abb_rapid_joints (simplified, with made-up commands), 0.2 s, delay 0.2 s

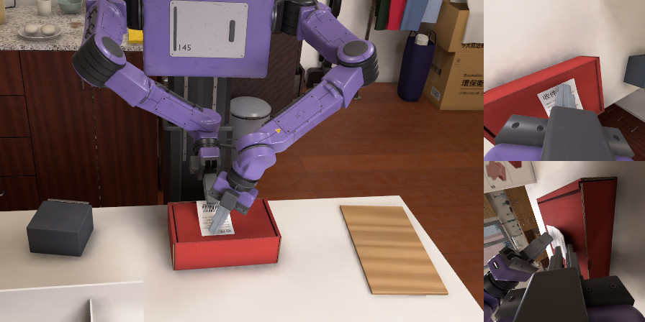R joints 87 6 47 115 -16 105 10, 425 0 103, 82 5 -57, -57 -4 -82, 10. L joints 85 23 67 84 -66 -52 46, 519 1 96, 3 -38 -93, -40 -85 34, 0. Torso joints 830. Base. Camera 1526 -123 873, -85 15 -51, 13 99 7
T_ROB_R: MoveAbsJ [87.0,5.8,47.5,115.4,-15.8,105.0,10.0], v10, fine, tool0;
T_ROB_R: g_MoveTo 10.0;
T_ROB_L: MoveAbsJ [85.3,22.8,67.1,83.7,-65.9,-52.4,46.0], v10, fine, tool0;
T_ROB_L: g_MoveTo 0.0;
Set_torso [829.6];
Set_base [0.0,0.0,0.0];

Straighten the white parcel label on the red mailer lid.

T_ROB_R: MoveAbsJ [88.6,5.3,47.6,118.4,-15.7,107.8,9.8], v60, fine, tool0;
T_ROB_R: g_MoveTo 9.3;
T_ROB_L: MoveAbsJ [85.1,22.6,67.0,83.4,-65.9,-52.3,45.9], v10, fine, tool0;
T_ROB_L: g_MoveTo 3.3;
Set_base [0.1,0.0,0.0];
